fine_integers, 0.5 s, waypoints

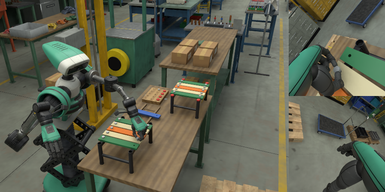R 286 -576 305, 0 1 -100, 70 -71 0, 96, tips 15 -12 123, 21 106 124, 4 106 125, -13 107 122, -28 104 102. L 598 -246 169, -1 -3 -100, -77 64 -1, 6, tips 18 -32 106, 18 -61 108, 7 -45 63, -10 -43 56, -22 -42 51. Base. Camera 948 -1514 1179, -21 85 -48, 97 23 -2
28642,-57650,30531,-29038,-11840,-76,9600,1497,-1205,12306,2109,10566,12423,396,10634,12532,-1253,10670,12162,-2813,10437,10222,59847,-24605,16905,13287,-28198,342,552,1792,-3242,10598,1802,-6055,10778,660,-4535,6277,-990,-4334,5553,-2189,-4171,5059,0,0,0

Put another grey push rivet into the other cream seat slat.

28646,-57642,30536,-29039,-11840,-76,9600,1492,-1200,12307,2112,10562,12425,393,10631,12533,-1256,10666,12164,-2815,10434,10224,59852,-24636,16084,13286,-28200,346,0,1792,-3431,10510,1904,-5641,10575,662,-4543,6279,-1001,-4359,5534,-2153,-4171,5059,2,11,2
